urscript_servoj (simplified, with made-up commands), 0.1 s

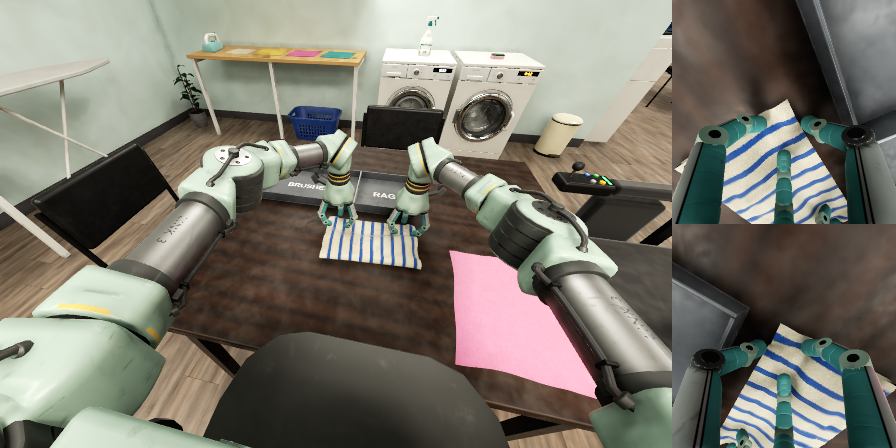R joints 82 6 -84 41 -132 103 2, 659 -83 16, 3 1 -100, -100 -3 -3, 46, tips 0 -31 146, 27 15 147, -27 15 147. L joints 89 10 -105 47 -108 92 10, 654 120 16, 2 0 -100, 100 3 2, 45, tips 0 31 147, 26 -15 147, -27 -15 146. Torso joints 243. Base. Camera 108 17 537, 70 14 -70, 20 -98 0
right: servoj([1.4286, 0.0973, -1.4656, 0.7241, -2.3119, 1.7981, 0.0339])
right: rq_move(173)
right: set_thumb([0.000, -0.031, 0.146])
right: set_index([0.027, 0.015, 0.147])
right: set_middle([-0.027, 0.015, 0.147])
left: servoj([1.5542, 0.1820, -1.8393, 0.8144, -1.8802, 1.6019, 0.1705])
left: rq_move(174)
left: set_thumb([0.000, 0.031, 0.147])
left: set_index([0.026, -0.015, 0.147])
left: set_middle([-0.027, -0.015, 0.146])
set_torso([0.243])
set_base([0.000, 0.000, 0.0000])

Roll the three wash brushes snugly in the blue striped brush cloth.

right: servoj([1.4212, 0.0912, -1.4650, 0.7089, -2.3115, 1.7881, 0.0295])
right: rq_move(183)
right: set_thumb([0.000, -0.028, 0.146])
right: set_index([0.023, 0.013, 0.147])
right: set_middle([-0.023, 0.013, 0.147])
left: servoj([1.5471, 0.1802, -1.8392, 0.8072, -1.8805, 1.5967, 0.1687])
left: rq_move(183)
left: set_thumb([0.000, 0.027, 0.147])
left: set_index([0.023, -0.013, 0.147])
left: set_middle([-0.024, -0.013, 0.146])
set_base([0.000, 0.000, 0.0003])
